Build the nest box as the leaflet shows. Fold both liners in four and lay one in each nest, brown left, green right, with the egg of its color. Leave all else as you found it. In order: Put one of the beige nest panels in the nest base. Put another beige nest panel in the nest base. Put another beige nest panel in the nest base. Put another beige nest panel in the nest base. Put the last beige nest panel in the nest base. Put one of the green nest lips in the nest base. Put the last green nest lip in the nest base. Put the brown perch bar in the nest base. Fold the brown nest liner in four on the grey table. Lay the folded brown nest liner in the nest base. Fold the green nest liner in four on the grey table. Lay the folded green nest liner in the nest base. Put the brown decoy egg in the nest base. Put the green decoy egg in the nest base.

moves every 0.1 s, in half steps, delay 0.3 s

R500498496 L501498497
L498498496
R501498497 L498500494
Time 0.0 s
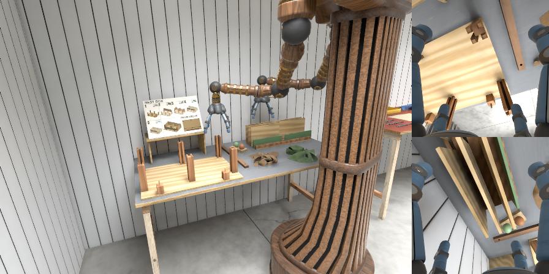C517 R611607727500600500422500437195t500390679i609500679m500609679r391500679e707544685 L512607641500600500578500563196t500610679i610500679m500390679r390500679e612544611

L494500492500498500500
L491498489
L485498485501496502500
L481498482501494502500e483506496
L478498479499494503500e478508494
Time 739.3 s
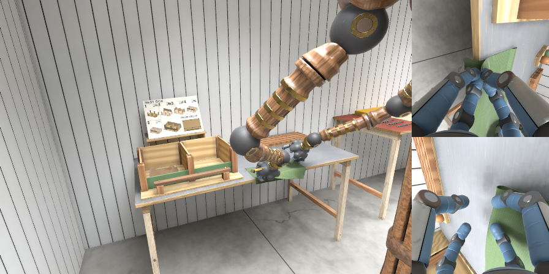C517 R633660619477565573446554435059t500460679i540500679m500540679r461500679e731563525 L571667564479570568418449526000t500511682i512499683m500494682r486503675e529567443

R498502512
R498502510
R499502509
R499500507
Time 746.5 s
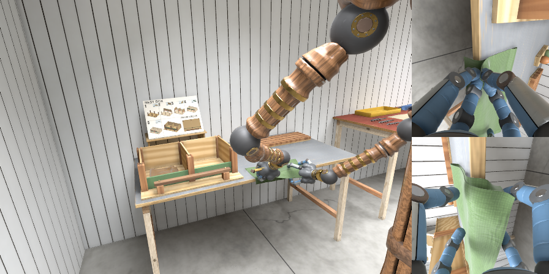C517 R634676591472531591439567458100t500440679i559500678m500559678r443500679e726585496 L571666564479570569418449526000t500511682i512499683m500494682r486503675e530567443

Rt500505500m500495500r505500500
Rt500505500i496500500m500496500r504500500
Rt500503499i496500499m500495499r504500499
Rt500515495i478500493m500478493r521500493
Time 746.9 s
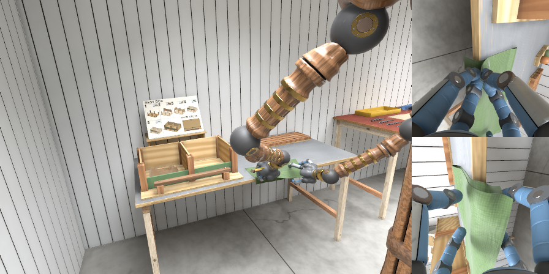C517 R636676590472531591439567458085t500447679i553500678m500552679r448500678e728585495 L571666564479570568418449526000t500511682i512499683m500494682r486503675e530567443

Rt500501500i499500500m500499500r500500501
R505496496i504500502m500505502r495500502
R508494492
R507494491
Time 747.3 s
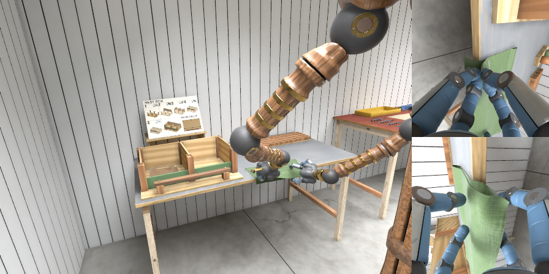C517 R635676590472531591439567458063t500457676i541500675m500540675r460500675e728585495 L571667564479570568418449526000t500511682i512499683m500494682r486503675e530567443

R507496491
R508496492
R508494492
R508494492
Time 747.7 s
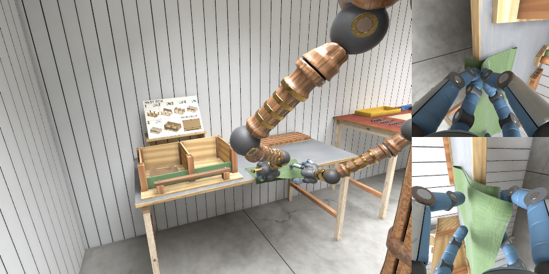C517 R637675588472531591439567458078t500451679i549500679m500549679r451500679e729585495 L571666564479570568418449526000t500511682i512499683m500494682r486503675e530567443

R508496492t500501500i499500500m500498500r501500500
R508496492t500506500i493500500m500493500r507500500
R508496492t500511500i489500500m500488500r511500500
R508496492t500511500i488500500m500488500r511500500
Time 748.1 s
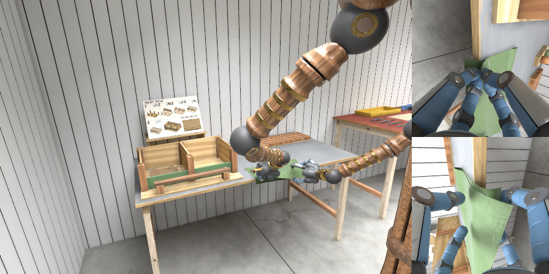C517 R638674587472531591439567458078t500451679i549500679m500549679r451500679e732585494 L571666564479570568418449526000t500511682i512499683m500494682r486503675e530567443

R508496492t500511500i488500500m500489500r512500500
R508496494t500505498i492500497m500491497r508500497
R507496495t500500501i499500500m500499500r501500500
R506496493t500500501i499500500m500499500r501500500
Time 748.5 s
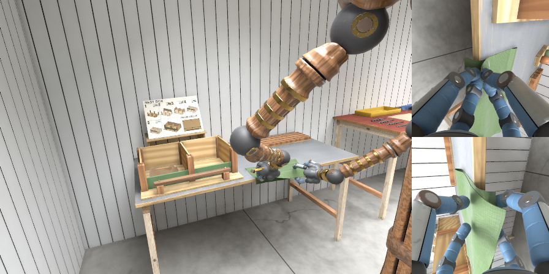C517 R640674585472531591439567458052t500464679i537500679m500536679r463500679e734585494 L571666564479570568418449526000t500511682i512499683m500494682r486503675e530567443

R506496493t500512495i484500493m500484493r516500493
R506496493t500501500i501500501m500500501r499500501
R508496492t500501500i499500500m500499500r501500500
R508496494t500509497i489500495m500488495r511500495
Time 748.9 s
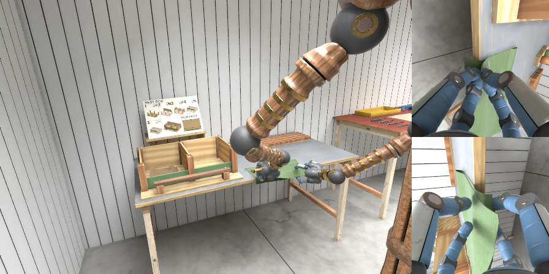C517 R641673585472531591439567458046t500466679i533500678m500532678r467500678e735584493 L571667564479570568418449526000t500511682i512499683m500494682r486503675e530567443

R507496495t500499501i501500501m500501501r499500501
R506496493i505500503m500506503r495500503
hold
R503498497
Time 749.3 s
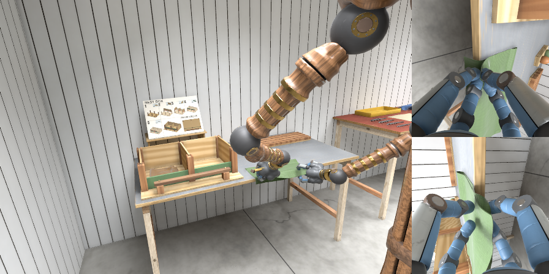C517 R642673584472531591439567458026t500476676i523500674m500521674r477500674e737584493 L571666564479570568418449526000t500511682i512499683m500494682r486503675e530567443

R504498498r498500501e500504494
Rm500501500
hold
hold
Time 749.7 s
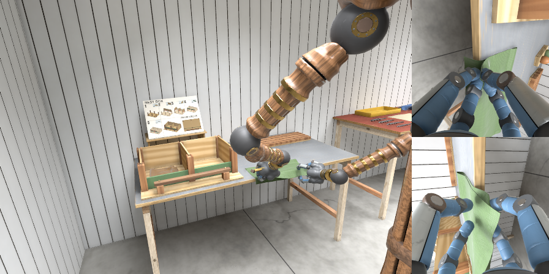C517 R643673583472531591439567458042t500469679i531500678m500531679r469500679e739584492 L571667564479570568418449526000t500511682i512499683m500494682r486503675e530567443

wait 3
Rt500499500i501500500m500501500r499500500
Rt500494500i507500500m500507500r494500500
Rt500488500i512500500m500512500r488500500
Rt500484500i516500500m500516500r484500500
R499498498
Ri508500500
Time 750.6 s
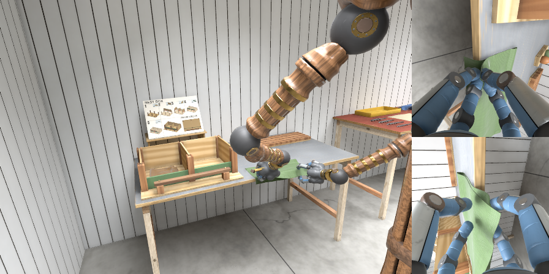C517 R643673583472531591439567458050t500465679i534500678m500535679r466500679e739584492 L571666564479570568418449526000t500511682i512499683m500494682r486503675e529567443

Rr497500500
hold
Rm500501500
hold
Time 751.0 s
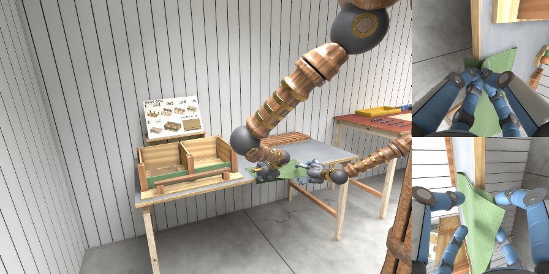C517 R643673583472531591439567458078t500451679i549500678m500548679r451500679e739584492 L571666564479570568418449526000t500511682i512499683m500494682r486503675e529567443

R499500498
R497502499
R495502498
R495500498
R495500498
R496502500
R496502500
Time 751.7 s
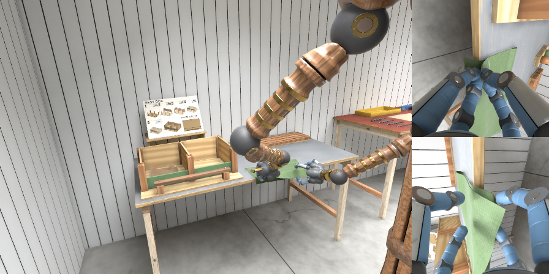C517 R642673583472531591439567458079t500451679i550500678m500549679r451500679e737585492 L571666564479570568418449526000t500511682i512499683m500494682r486503675e530567443

R497502499
R496502500t500499500m500501500r499500500
R496502500t500493500i506500500m500506500r493500500
R495500498t500488500i512500500m500512500r488500500
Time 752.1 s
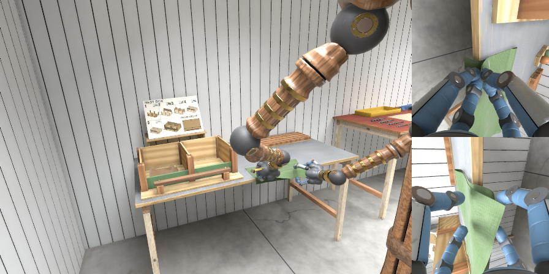C517 R641674583472531591439567458079t500451679i550500678m500549679r451500679e736585492 L571666564479570568418449526000t500511682i512499683m500494682r486503675e529567443

R496500500t500484500i516500500m500516500r484500500
R496502500t500485500i516500500m500516500r485500500
R496502500t500491500
R496502500
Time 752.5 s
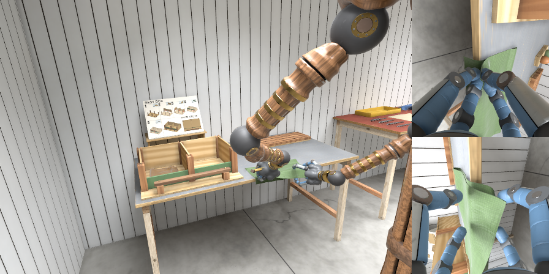C517 R640675583472531591439567458091t500444679i555500679m500555679r445500679e734585492 L571667564479570568418449526000t500511682i512499683m500494682r486503675e530567443

R496502502i502500500m500502500
R496500502
R496500500r499500500
R496502500
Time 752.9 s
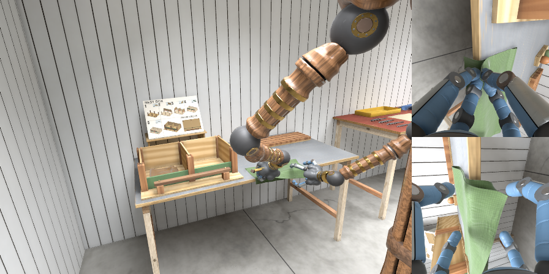C517 R638675583472531591439567458120t500430679i570500679m500570679r431500679e733586492 L571666564479570568418449526000t500511682i512499683m500494682r486503675e529567443

R496502500
R496502502
R496500502
R496500502
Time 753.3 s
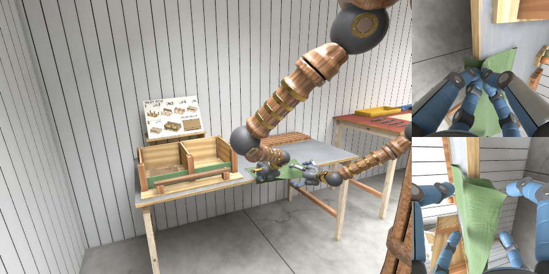C517 R637676584472531591439567458120t500430679i570500679m500570679r430500679e730586492 L571666564479570568418449526000t500511682i512499683m500494682r486503675e530567443

R496502502
R494502502
R494500507
R494498511
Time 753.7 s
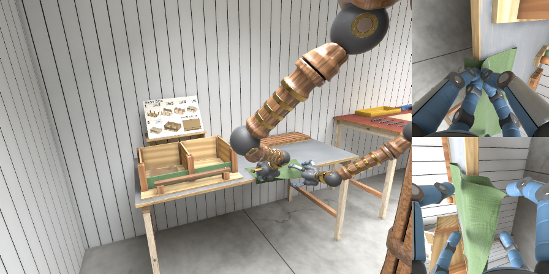C517 R636677585472531591439567458120t500430679i570500679m500570679r430500679e729586492 L571666564479570568418449526000t500511682i512499683m500494682r486503675e529567443

R496498517
R494498522
R493498525
R495498524
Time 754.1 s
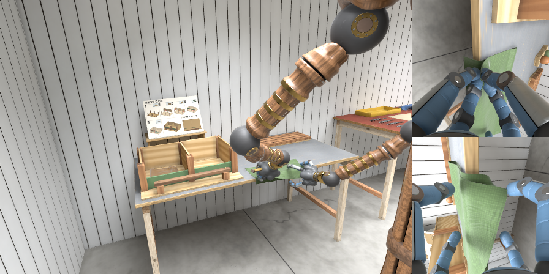C517 R634677586472531591439567458120t500430679i570500679m500570679r430500679e727586493 L571666564479570568418449526000t500511682i512499683m500494682r486503675e530567443

R495498519
R496498517
R497496512
R499498507
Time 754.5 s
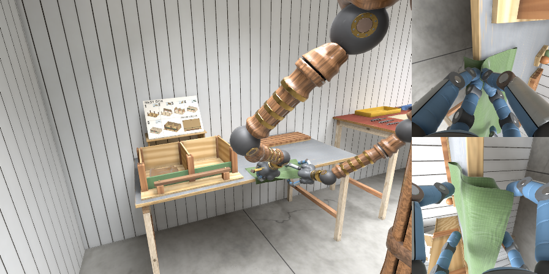C517 R633677592472531591439567458120t500430679i570500679m500570679r430500679e723585495 L571667564479570568418449526000t500511682i512499683m500494682r486503675e530567443

hold
hold
hold
hold
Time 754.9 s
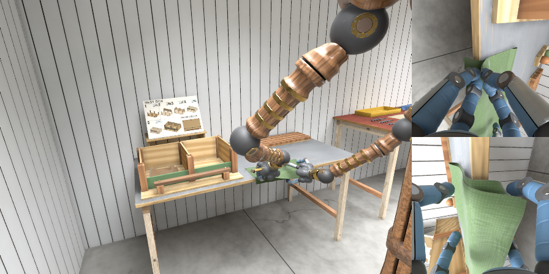C517 R632677595472531591439567458120t500430679i570500679m500570679r430500679e721585497 L571667564479570568418449526000t500511682i512499683m500494682r486503675e529567443

hold
hold
hold
hold
